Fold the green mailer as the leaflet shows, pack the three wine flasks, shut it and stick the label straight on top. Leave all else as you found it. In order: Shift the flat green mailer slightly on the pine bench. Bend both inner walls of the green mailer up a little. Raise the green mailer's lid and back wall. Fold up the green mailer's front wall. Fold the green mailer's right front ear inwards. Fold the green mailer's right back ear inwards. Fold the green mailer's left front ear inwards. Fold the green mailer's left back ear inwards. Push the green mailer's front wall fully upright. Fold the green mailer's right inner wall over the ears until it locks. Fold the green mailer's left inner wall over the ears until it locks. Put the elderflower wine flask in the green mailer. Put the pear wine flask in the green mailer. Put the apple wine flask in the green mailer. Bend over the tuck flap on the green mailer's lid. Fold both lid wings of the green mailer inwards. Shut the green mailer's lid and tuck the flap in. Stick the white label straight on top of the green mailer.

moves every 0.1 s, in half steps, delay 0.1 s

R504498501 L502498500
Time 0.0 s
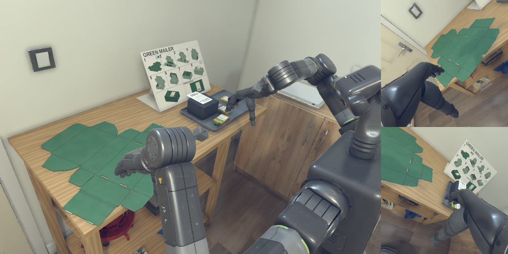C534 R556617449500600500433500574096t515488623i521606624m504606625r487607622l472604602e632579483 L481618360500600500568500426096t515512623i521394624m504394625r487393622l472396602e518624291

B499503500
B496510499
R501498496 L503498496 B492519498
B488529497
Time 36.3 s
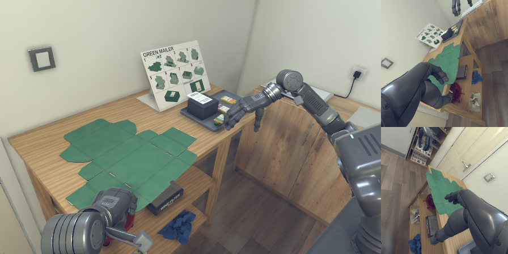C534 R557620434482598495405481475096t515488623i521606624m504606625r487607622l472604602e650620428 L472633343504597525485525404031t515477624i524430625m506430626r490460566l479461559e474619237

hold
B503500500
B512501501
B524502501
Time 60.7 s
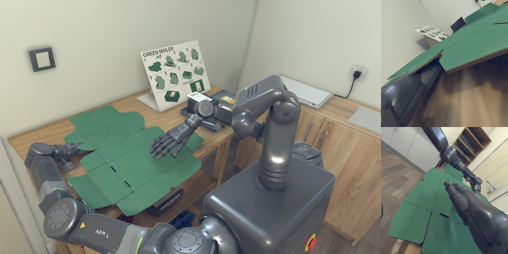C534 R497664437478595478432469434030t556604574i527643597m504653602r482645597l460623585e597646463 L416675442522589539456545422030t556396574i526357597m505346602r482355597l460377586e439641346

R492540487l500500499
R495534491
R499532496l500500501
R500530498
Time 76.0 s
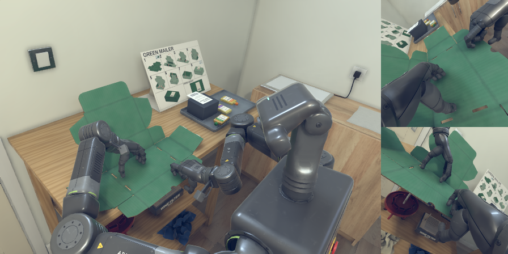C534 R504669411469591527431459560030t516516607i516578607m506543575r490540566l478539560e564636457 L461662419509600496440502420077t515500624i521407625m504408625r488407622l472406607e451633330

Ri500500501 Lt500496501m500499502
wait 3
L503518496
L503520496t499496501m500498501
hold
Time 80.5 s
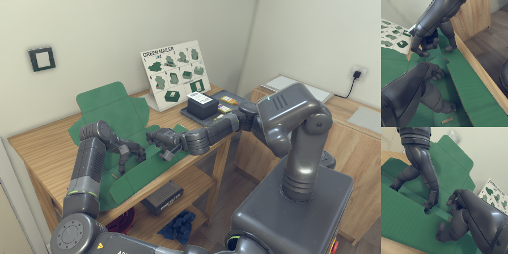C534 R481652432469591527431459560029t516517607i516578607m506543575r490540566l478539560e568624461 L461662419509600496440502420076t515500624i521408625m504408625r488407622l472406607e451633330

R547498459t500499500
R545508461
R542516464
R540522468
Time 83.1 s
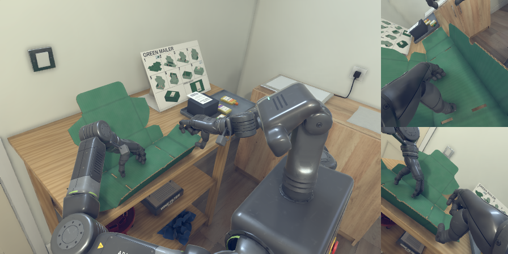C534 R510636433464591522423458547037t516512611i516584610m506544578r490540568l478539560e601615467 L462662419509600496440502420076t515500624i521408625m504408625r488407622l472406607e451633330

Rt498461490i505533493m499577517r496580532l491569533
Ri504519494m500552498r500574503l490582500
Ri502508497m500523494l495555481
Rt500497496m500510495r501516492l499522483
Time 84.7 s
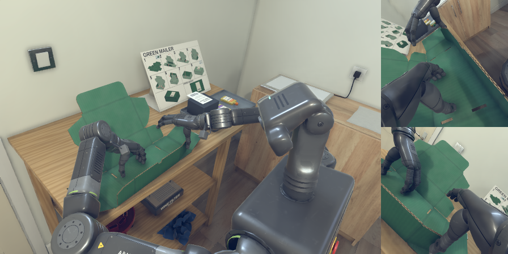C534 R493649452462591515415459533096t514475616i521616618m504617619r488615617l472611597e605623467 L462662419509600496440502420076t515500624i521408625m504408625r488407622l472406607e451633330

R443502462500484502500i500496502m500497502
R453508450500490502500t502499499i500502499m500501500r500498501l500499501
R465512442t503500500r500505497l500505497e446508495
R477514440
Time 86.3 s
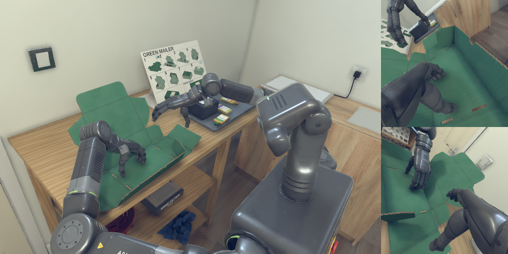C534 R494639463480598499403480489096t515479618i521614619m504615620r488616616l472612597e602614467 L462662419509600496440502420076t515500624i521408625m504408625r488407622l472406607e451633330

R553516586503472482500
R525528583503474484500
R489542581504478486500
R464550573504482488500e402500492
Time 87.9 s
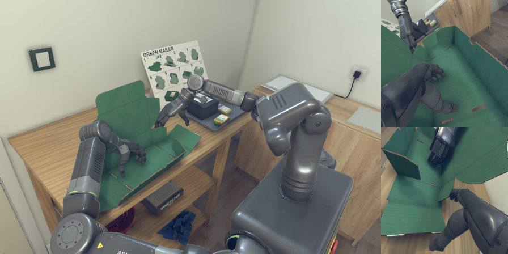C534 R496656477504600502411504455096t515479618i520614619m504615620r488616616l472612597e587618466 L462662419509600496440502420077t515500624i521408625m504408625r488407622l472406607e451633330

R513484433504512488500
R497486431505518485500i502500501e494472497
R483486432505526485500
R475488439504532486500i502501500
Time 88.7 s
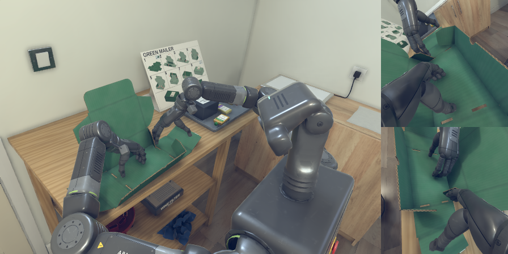C534 R495651451523597502403524489096t515479618i522615619m503615621r488616616l472612597e583609465 L462662419509600496440502420076t515500624i521408625m504408625r488407622l472406607e451633330

R453494464500534488500e437476476
R458496469500530490500m501501499e439476474
R475498482501518494500
hold
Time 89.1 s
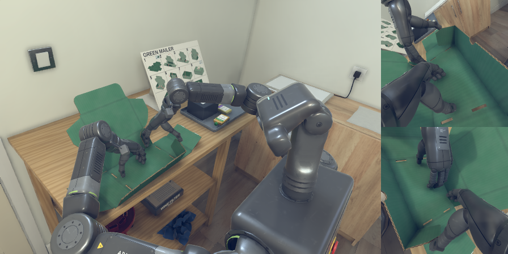C534 R486651443532595495406532513096t515479618i521615619m504615620r488616616l472612597e569604460 L462662419509600496440502420076t515500624i521408625m504408625r488407622l472406607e451633330

hold
hold
Rm500501500
R500498498 L501520496t500498501
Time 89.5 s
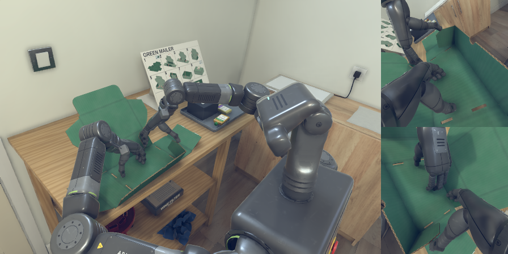C534 R485651443533594495407533515096t515479618i521615619m505615620r488616616l472612597e568604459 L462662419509600496440502420076t515500624i521408625m504408625r488407622l472406607e451633330

R511484498 L499500496496500497500t500502500i500496499m500496500r500496500l500497499
R523464498 L496472497496496497500t500512498i500486497m500486499r500486498l500491495
R527446496499492508500 L493442493500490498500t501518495i500480494m500481497r500482496l500487493
R525438496499482516500 L492420485504484501500t500518494i500483494m500482495r500483495l500485491
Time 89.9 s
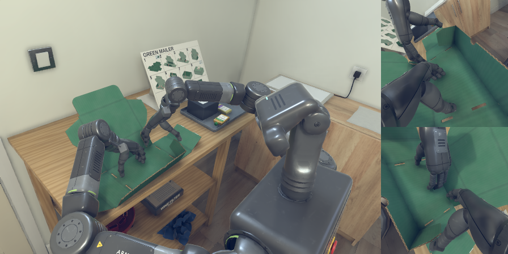C534 R487647443533594495407533515096t515479618i521615619m504616620r488616616l472612597e570602460 L461661419510599495441501419085t515503624i521403624m504402625r488402621l472403606e451632330

R519438495500476522500 L490416472507478505500
R513446496500474522500m500499501 L486418461511472508500i500496499l499494495e481466444
R503458496499472520500 L485432457511468506500t500502499m500499500e482472434
R497468495497470518500m500499500 L485442455512468504500r500499500
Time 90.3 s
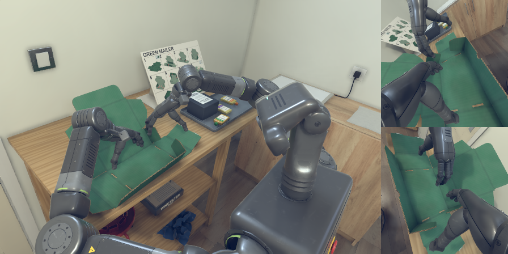C534 R490635442518598500402518500096t515479618i521615619m504616620r488616616l472612597e579600463 L458643414507600501455504411096t515520618i521386619m504385620r488385617l472389597e447625322

R491482494498468514500 L485462453510468502500
R485490492498466512500 L488476451510468502500l499497497
R482496489498466510500 L490488450510468502500
R480502489499466508500 L492494448510468500500
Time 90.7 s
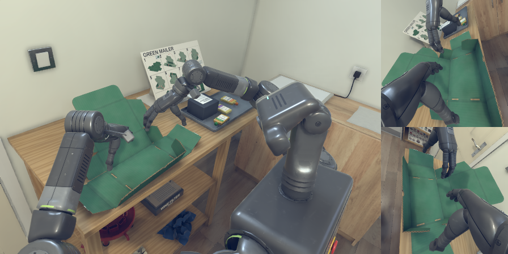C534 R488630441507600501403507475096t515479618i521615619m504615620r488616616l472612597e580603463 L455634405503599511478511403096t515521618i521385619m504385620r487384617l472390598e445623307

R478506488499466508500e475510494 L492498448510468500500
R478508488499466506500e471514493 L492500450510468500500
R478508488499464506500e465516490 L492498450512468500500
R478510488499464506500 L494500452510468500500
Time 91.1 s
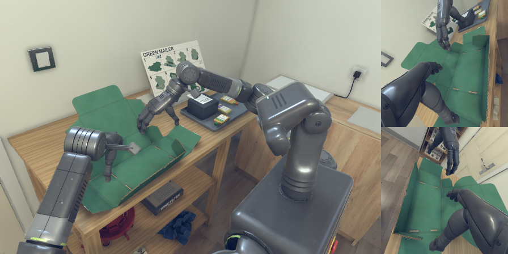C534 R483631439501600502413502451096t515479618i521615619m504615620r488616616l472612597e575606462 L452633394499598519502519402096t515521618i521385619m504385620r487384617l472390598e445624291

R478506488499466506500 L497496469506478499500
R480510489499466506500 L500500488
R485506493499476504500
hold
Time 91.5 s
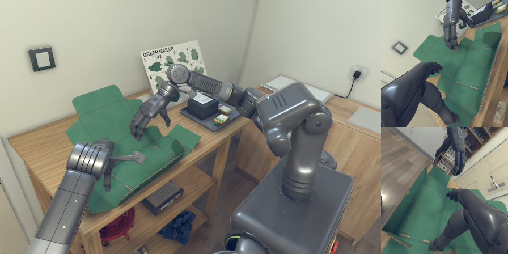C534 R477633436496600501429498430096t515479618i521615619m504615620r488616616l472612597e567610460 L451633387496597524518525405096t515521618i521385619m504385620r488384617l472390598e447624281

hold
hold
hold
hold
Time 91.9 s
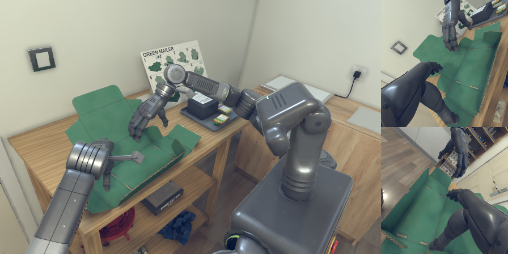C534 R476634436496600500432497427096t515479618i521615619m504615620r488616616l472612597e565610459 L451633387496597524518524405096t515521618i521385619m504385620r488384617l472390598e447624281

R504498503
R506496503
hold
hold
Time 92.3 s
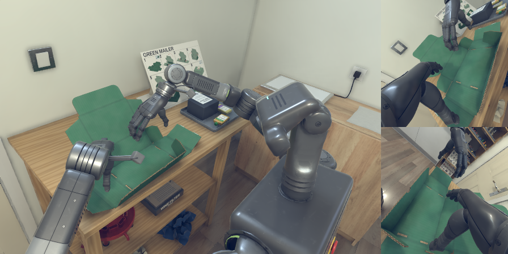C534 R476633437496600500432498427096t515479618i521615619m504615620r488616616l472612597e565610459 L450634387496597524518524405096t515521618i521385619m504385620r488384617l472390598e447624281

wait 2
Rt500501501i500498501m500500501r500496501
Rt500504503i501496503m500497502r499476502l501488507
Rt500507504i502493504m501494504r501435484l503455509
Rt500508504i502493504m502492504r502433459l506431485
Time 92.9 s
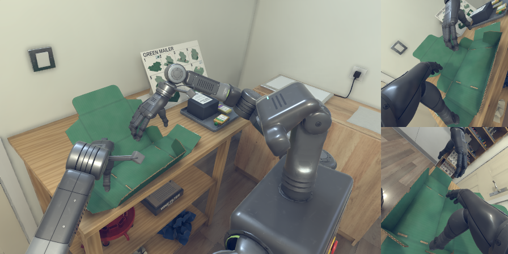C534 R476633437496600500431498427096t515481620i522613621m504613622r487598619l473604602e566610459 L451634387496597524518524405096t515521618i521385619m504385620r488384617l472390598e447624281

Rr502457452l506444458
Rr501488470l503474457
Rl500497478
Rr501500498l501500496
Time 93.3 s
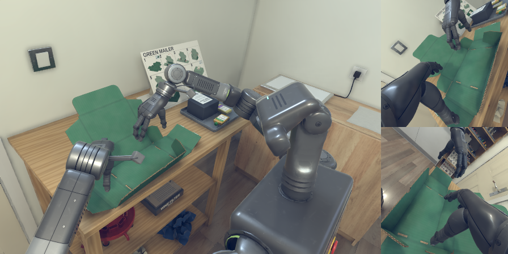C534 R476633437496600500431498427096t515488623i523605625m506606625r489540571l478538564e566610459 L451634387496597524518524405096t515521618i521385619m504385620r488384617l472390598e447624281

R502502500t500504501i500496500m500495500r501500495l501501497 L506498501502496500500
R502514498t500509501i500490500m500490500 L516498501506484503500
R502526498t500511501i501489500m500487500r500500497 L524500502509474506500
R504530501t500513500m500487500 L528498504511468506500
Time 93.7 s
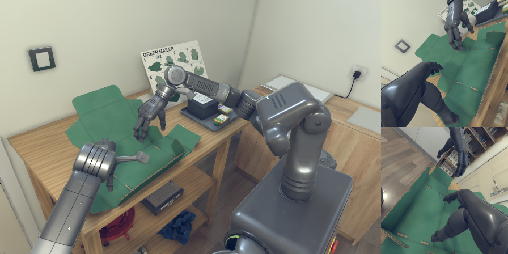C534 R476636436496600500431498427088t515494624i523596627m506599625r490540567l479539560e566611459 L452634387493596526525527407096t515521618i521385619m504385620r488384617l472390598e447624281

R504528501t500512500i500492499m500488500 L528498504511468506500
R502528500502500500500t500502500i500499500m500499500 L528498504511470506500
R502532498t500513500i499491500m500493500r500500498l500500499 L526498504511470506500
R502540498t500504500i500496500m500497500r500500499l500499500e505516505 L526498504511468506500e491498543
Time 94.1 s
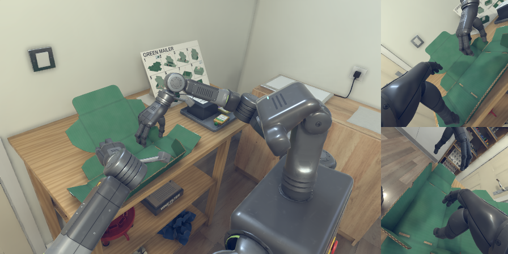C534 R476643436496600501432498427069t515505624i524589625m506588625r490540566l479540560e566615460 L457634388482593532544536418096t515521618i521385619m504385620r488384617l472390598e447625284

R502546500t500504500i500495500m500495500 L524498504511472506500
R502548500t500511499i500494500m500493499l500500499 L516496503
R502546498t500499500i500499500m500499500l500500499 L506496501500496502500
R502542498t500498500r500500501l500500501
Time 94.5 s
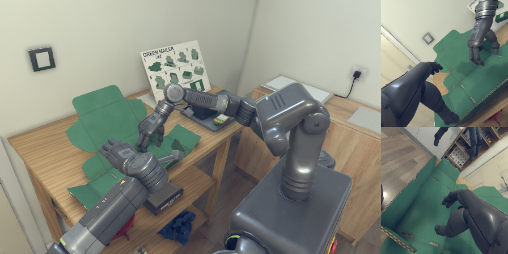C534 R476653437496600501432498427050t515516624i523581625m506580625r490540565l479539559e568619461 L460633389474590534555543428096t515521618i521385619m504385620r488384617l472390598e445625292

R502536498l500500501 L502498498500500500500
R502528500
R502524500t500499500
R502522500
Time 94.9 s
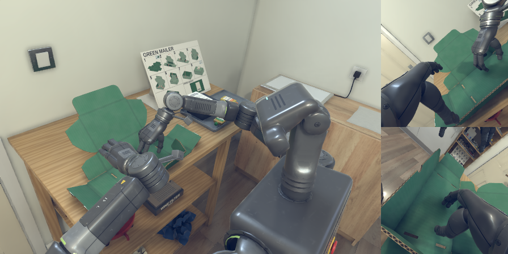C534 R476661436496600501432498427057t515511624i524583625m506583625r490540566l479539560e568624461 L460633389474590534556543429096t515521618i521385619m504385620r488384617l472390598e445625292

R502520498
R502516500
R502516500
L500500502
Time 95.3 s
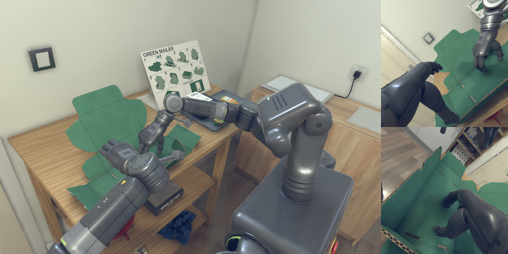C534 R476662436496600502431499427058t515510624i524583625m506583625r490540566l479539560e568625461 L461633389474590534556543429096t515521618i521385619m504385620r488384617l472390598e445625292

hold
R504516503498500502500
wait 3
Rt500501501
hold
hold
L503534496500498500500
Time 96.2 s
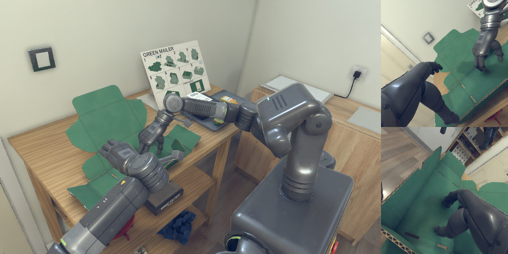C534 R476662436496600502431499427058t515511624i524583625m506583625r490540566l479539560e568625461 L460633389474590534556543429096t515521618i521385619m504385620r488384617l472390598e445625292

R504518501 L501570492
L492576499
L480560509500502500500
L466534523500504500500
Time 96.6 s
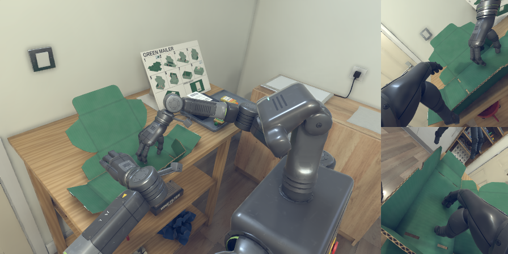C534 R476662436496600503431499427058t515510625i524583625m506583625r490540566l479539560e568625461 L460645388474590533556543429096t515521618i521385619m504385620r488384617l472390598e447631289

L455508537500508500500e500498500
L458494548500512500500e496490512
L465492553500516500500
Rt501502500 L484496560500518500500
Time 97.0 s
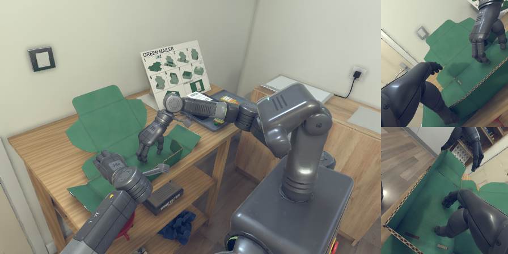C534 R476662436496600503431499427058t515510625i523583625m506583625r490540566l479539560e568625461 L451649395476591534552542426096t515522618i521385619m504385620r488384617l472390598e447632289

L502496563502518500500
L521500560502516500500t500499501
L533506556500512500500t501499501
Rt501502500 L543510547500506500500
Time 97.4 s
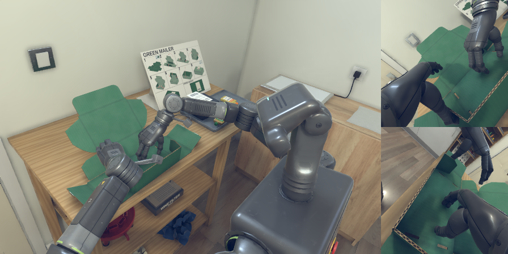C534 R476662436496600502431499427058t515510624i524583625m506583625r490540566l479539560e568625461 L451649408481591537542542419096t514522618i521385619m504385620r488384617l472390598e446633297

L549514538t502499500
L551514524t502499500e504510539
L546506516t503499500
L512478514500506500500
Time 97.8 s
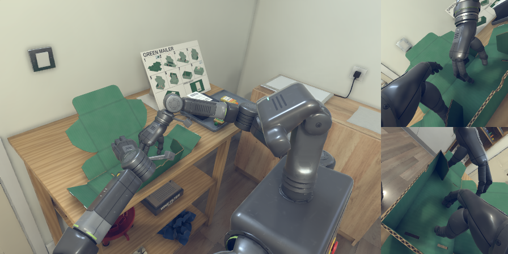C534 R476662436496600502431499427058t515511624i524583625m506583625r490540566l479539560e568625461 L461652417482591538540541418096t514520618i521385619m504385620r488384617l472390598e447636308

L474450510496514499500
L457426493488518496500t501501500
L458420473483522495500t500501500
L450448447483524495500t499501500
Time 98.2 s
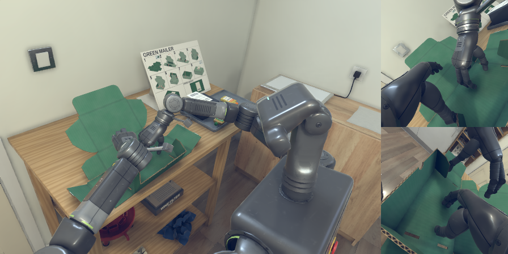C534 R476662436496600502431499427058t515511624i524583625m506583625r490540566l479539560e568625461 L458643418486593535533538413096t516520618i521385619m504385620r488384617l472390598e446629308

L439486427483526495500
Rt501501501 L430506420484526497500
Ri500499500 L430508420484526499500
L432510420482526497500
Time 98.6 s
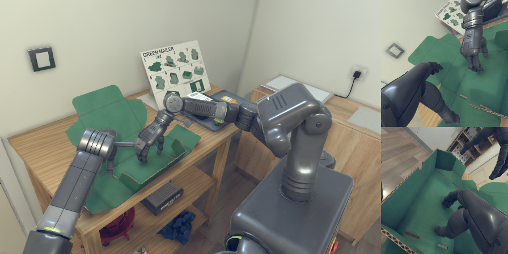C534 R476662436496600502431499427058t515511624i524583625m506583625r490540566l479539560e568625461 L445637403494597524516525404096t515521618i521385619m504385620r488384617l472390598e445623295

L432510422482528497500e506494461
L431514426484528499500
L425518435484526499500
L420534467484526499500
